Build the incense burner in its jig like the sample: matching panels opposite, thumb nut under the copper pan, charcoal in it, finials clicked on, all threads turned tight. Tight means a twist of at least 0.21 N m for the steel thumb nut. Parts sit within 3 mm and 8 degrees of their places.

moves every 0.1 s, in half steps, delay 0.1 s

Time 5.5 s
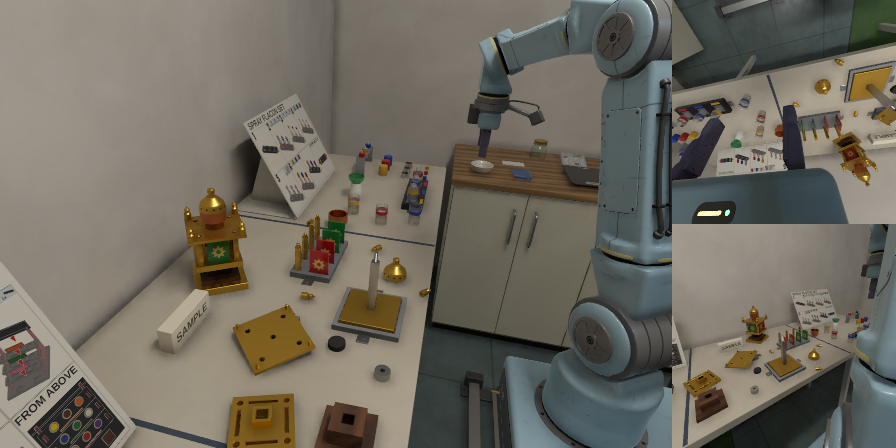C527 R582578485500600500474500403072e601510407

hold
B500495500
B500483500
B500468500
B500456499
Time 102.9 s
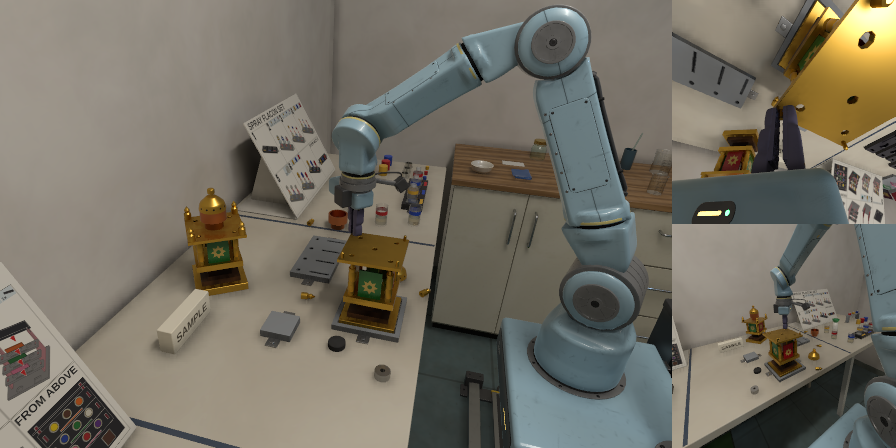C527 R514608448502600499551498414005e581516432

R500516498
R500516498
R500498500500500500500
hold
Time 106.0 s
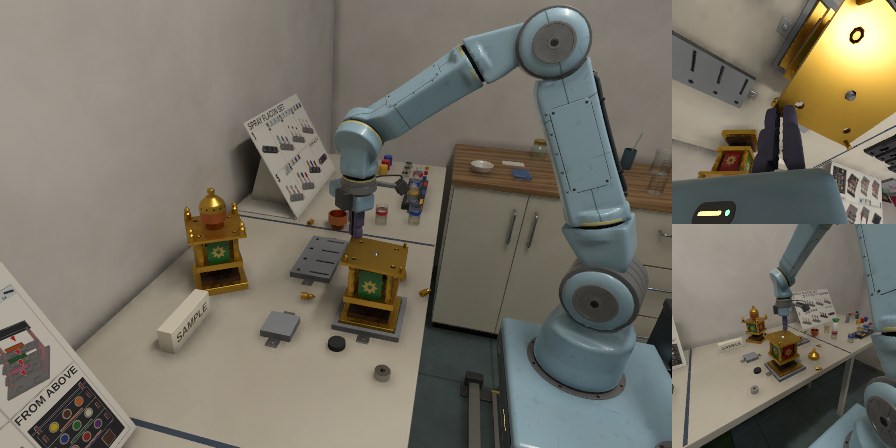C527 R514609448501600501552500415005e582516432

hold
R500498500
hold
hold
R502498500503502494500
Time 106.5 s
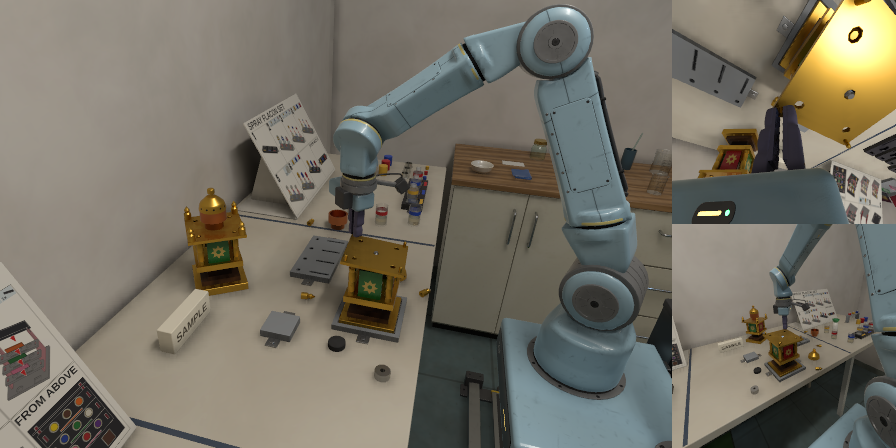C527 R514608448501600501552500415005e582516431

R502498502506506489500
R502502500504506486500
R502506500504506488500
R502510500
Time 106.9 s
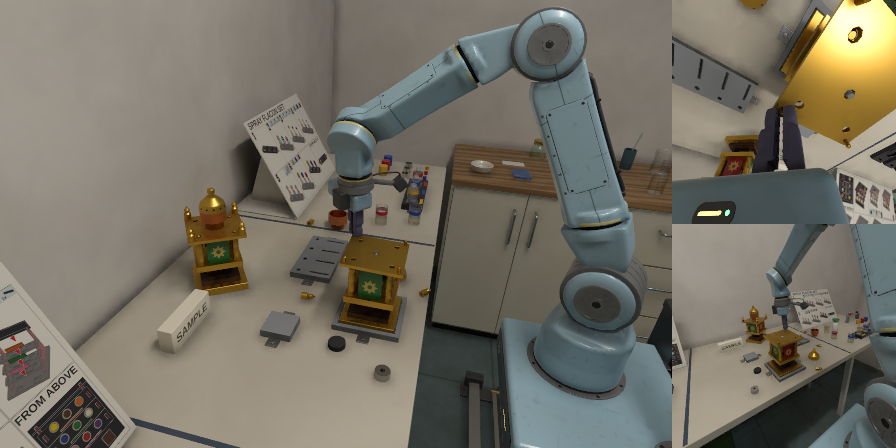C527 R515609448508600504549499413005e580516431

R500510500500500498500
R500510500
R500510498498498500500
hold
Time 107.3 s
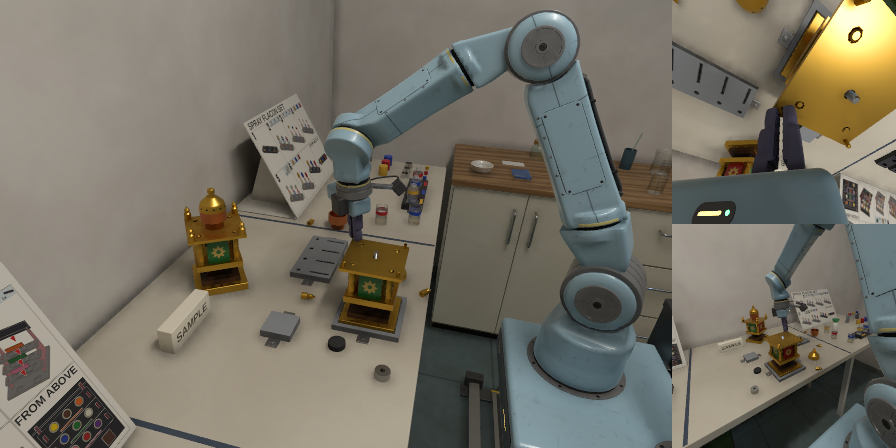C527 R515611448510599505548499412005e578517431

R500504500
R500502500
hold
hold
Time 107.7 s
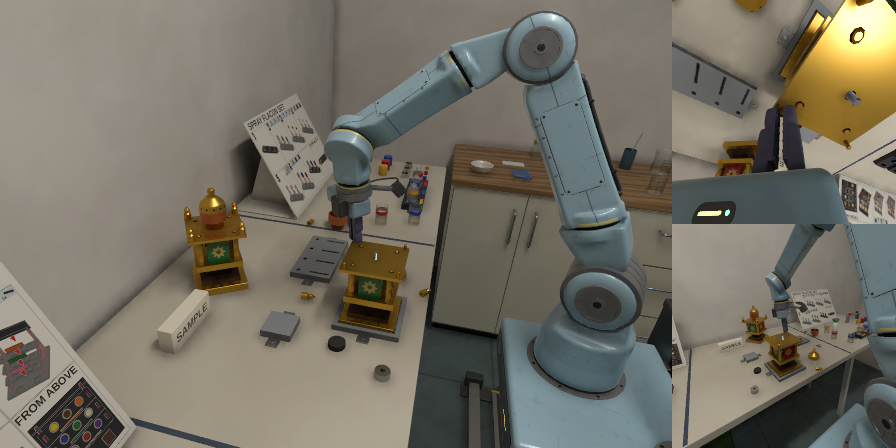C527 R515612448510599504549499413005e577518432

R500500500500500500510
R500500500500500500508
hold
hold
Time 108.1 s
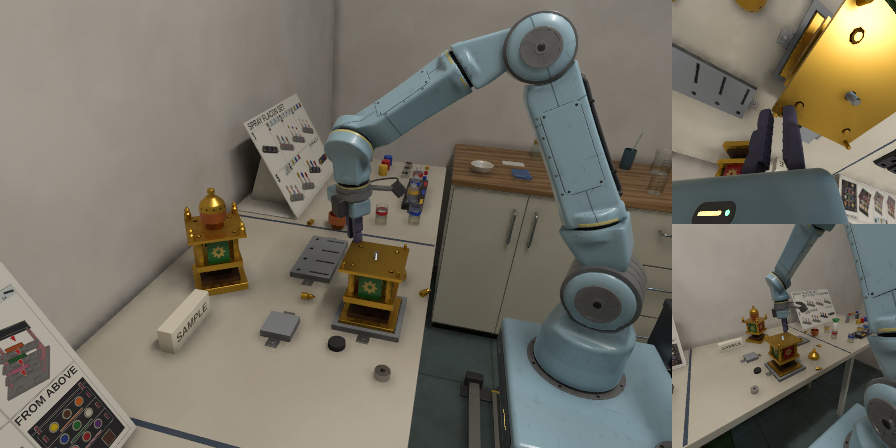C527 R515612448510599504549499413014e577518432

hold
hold
R500492498
R501480496
R503464490500498500500
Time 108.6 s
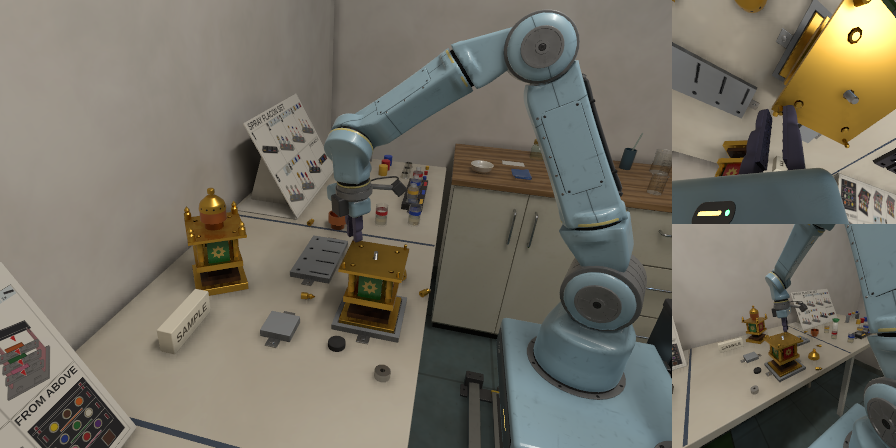C527 R515611448510599504549499413014e578517432

R505454480500496500504
R510460455500490502500
R517474430498484502507
R522486408497482504500
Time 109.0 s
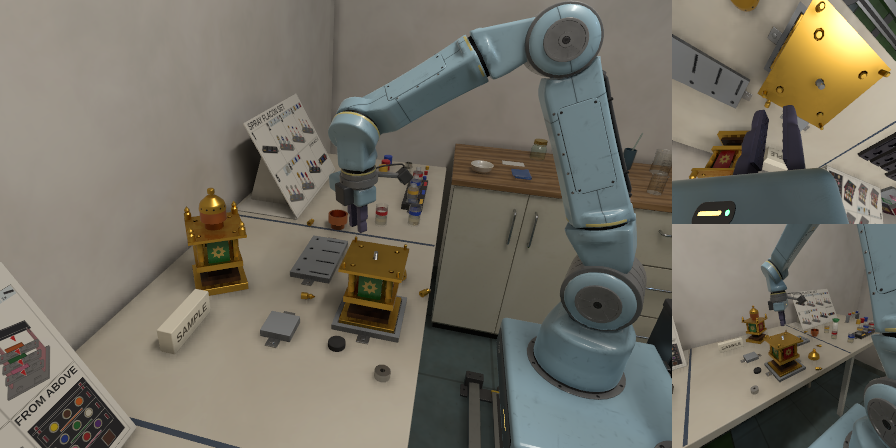C527 R517602441509600504553499416020e583514427

R524496396497480504505
R524506394497478504500
R523514398497476504503
R522532410497476504500
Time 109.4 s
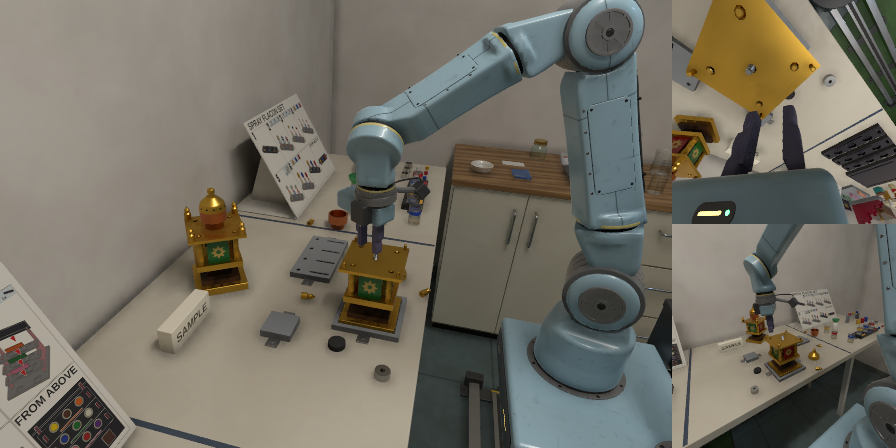C527 R522602418505600504567499425028e589511418

R518556426497478504503
R514578437497478504500
R512590443497478504503
R511596447497478504500
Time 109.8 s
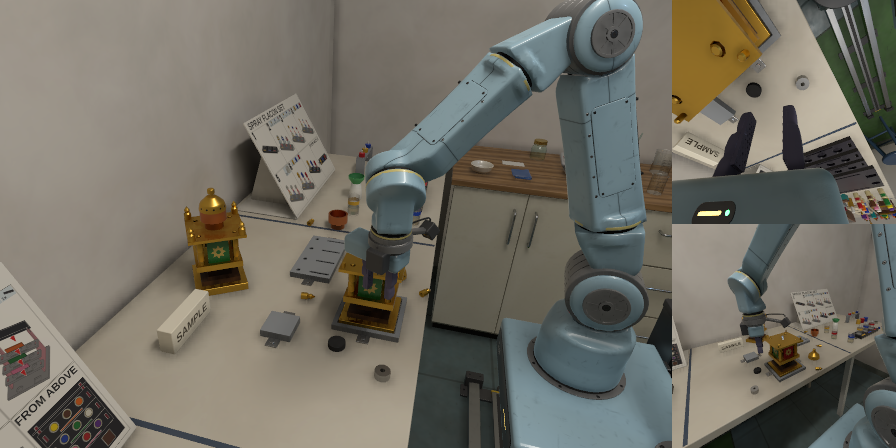C527 R526616402502600503578500438034e587511415

R513592449497480504500
R512582457497482504500
R508570467497486504500
R505546480500492502500
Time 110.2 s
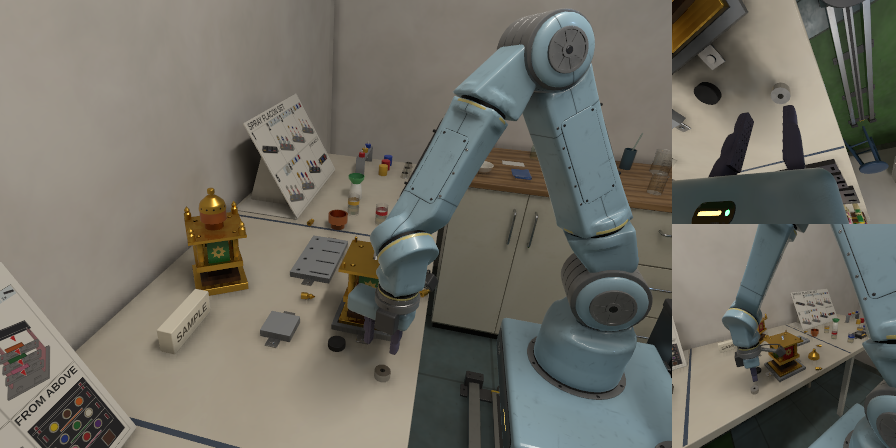C527 R528635392499600502587501450036e572517414

R503524490500496502500
R501508496
R500502500
hold
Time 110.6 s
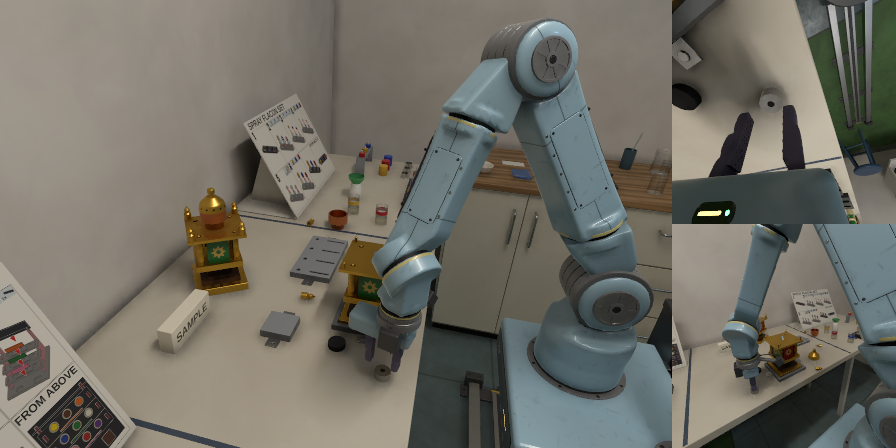C527 R529640390498600501588502453036e567520412

hold
R500512500
R502524500
R502530500
R500530500498500500496
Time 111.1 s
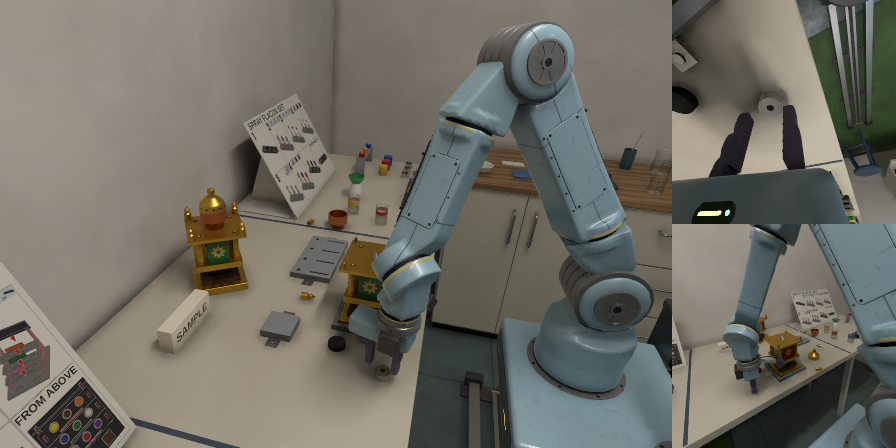C527 R529643390498600501588502453036e565521411

R498520502
R496508503
hold
hold
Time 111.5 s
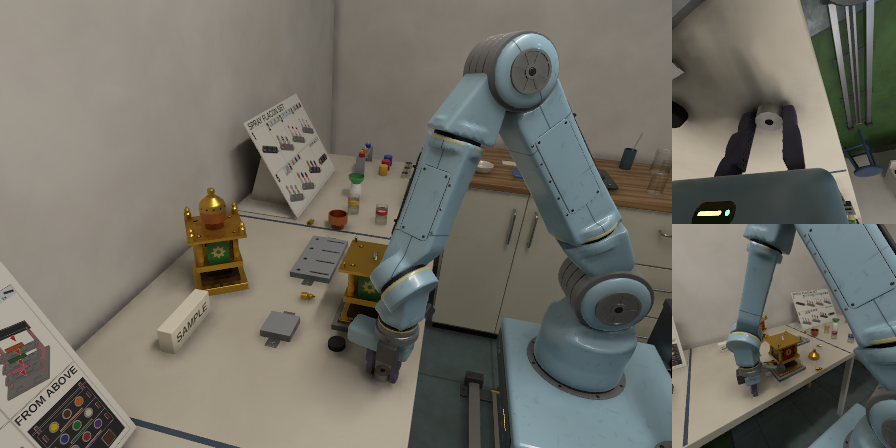C527 R529647391499600500588501453032e561523411

R500500500500500500484
hold
hold
hold
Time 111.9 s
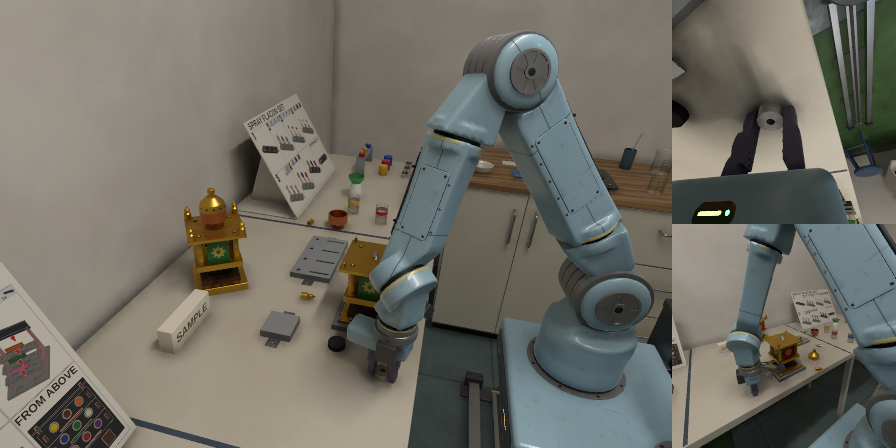C527 R529647391499600500588501453026e561523411

hold
hold
R500492500
R500482500
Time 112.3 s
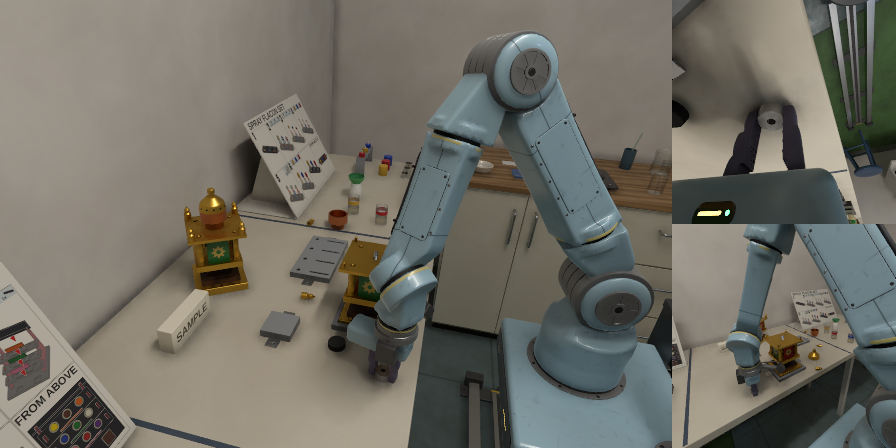C527 R529647391499600500588501453025e561523411

R501462506500492500500
R500442516500484500500
R498422528500474500500
R500410534500462500500
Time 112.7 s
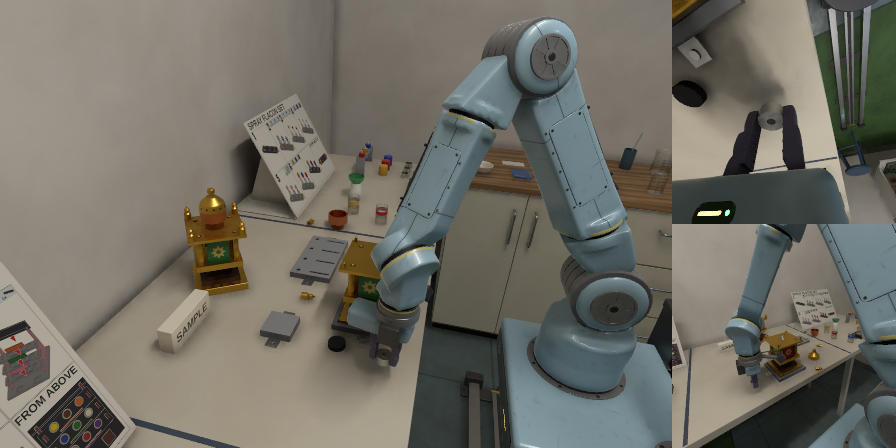C527 R528637393498600500592502460025e568519414

R499404540500456500500
R498406542500456500500
R498412548500454500500
R496424558500452500500
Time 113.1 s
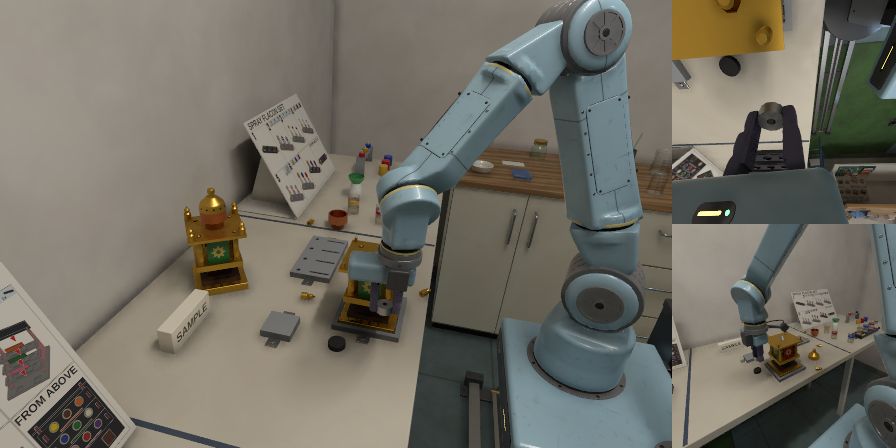C527 R528616402498600500600502492025e586512419

R496450574500454500500
R495472586500454500500
R495488598502454500500
R495498598502456500500
